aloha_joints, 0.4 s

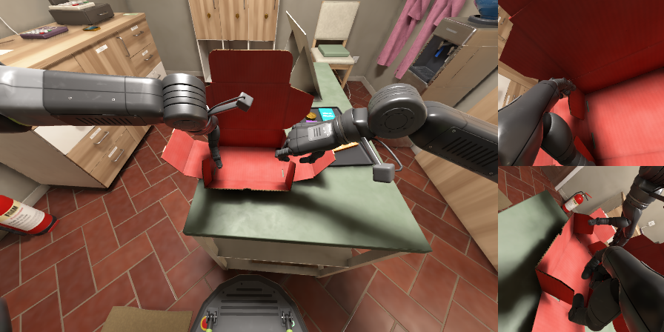R joints 97 58 -76 121 99 -56 -32, 453 -117 103, 29 7 -95, 3 100 9, 14, tips 17 27 107, 18 67 108, 7 44 74, -10 40 66, -21 39 60. L joints 123 34 -107 114 72 -76 97, 512 93 91, -5 -10 -99, -98 -21 7, 96, tips 15 26 115, 21 -120 116, 4 -120 117, -12 -121 113, -29 -117 92. Torso joints 169. Base. Head 0 41. Camera 167 -1 442, 62 0 -78, 1 -100 0
[2.150, 0.597, -1.862, 1.997, 1.252, -1.324, 1.697, 1.00, 0.015, 0.026, 0.115, 0.021, -0.120, 0.116, 0.004, -0.120, 0.117, -0.012, -0.121, 0.113, -0.029, -0.117, 0.092, 1.685, 1.011, -1.326, 2.104, 1.728, -0.973, -0.551, 0.14, 0.017, 0.027, 0.107, 0.018, 0.067, 0.108, 0.007, 0.044, 0.074, -0.010, 0.040, 0.066, -0.021, 0.039, 0.060, 0.169, 0.000, 0.000, 0.000, 0.005, 0.716]

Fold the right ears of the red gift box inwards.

[2.139, 0.599, -1.863, 1.984, 1.277, -1.316, 1.680, 1.00, 0.015, 0.026, 0.115, 0.021, -0.120, 0.116, 0.004, -0.114, 0.119, -0.012, -0.121, 0.112, -0.029, -0.118, 0.092, 1.632, 1.005, -1.358, 2.118, 1.649, -0.930, -0.534, 0.06, 0.018, 0.032, 0.107, 0.019, 0.062, 0.108, 0.007, 0.044, 0.075, -0.010, 0.041, 0.065, -0.021, 0.040, 0.059, 0.169, 0.000, 0.000, 0.000, 0.003, 0.717]
